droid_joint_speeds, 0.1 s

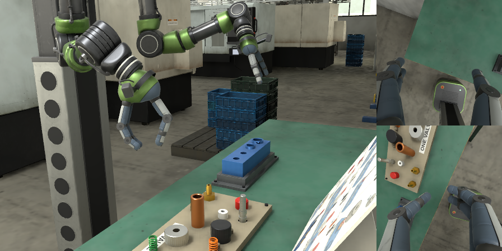R joints 45 -19 120 39 -71 114, 371 -409 150, 17 -11 -98, -95 -27 -14, 32, tips 0 -25 146, 12 24 147, -12 24 147. L joints 12 -4 116 40 -94 84, 506 236 203, 37 7 -93, 8 -100 -4, 126, tips 0 75 145, 12 -74 147, -12 -74 147. Torso joints 816. Base. Camera 735 -1125 397, -34 90 -26, 94 34 -3

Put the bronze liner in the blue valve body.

[0.07, 0.03, -0.04, 0.04, -0.04, -0.05, 0.75, 0.000, 0.000, 0.000, 0.000, 0.000, 0.000, 0.000, 0.000, 0.000, -0.06, -0.02, 0.04, -0.03, 0.02, 0.05, 0.00, 0.000, 0.000, 0.000, 0.000, 0.000, 0.000, 0.000, 0.000, 0.000, 0.000, -0.011, -0.069, 0.11]
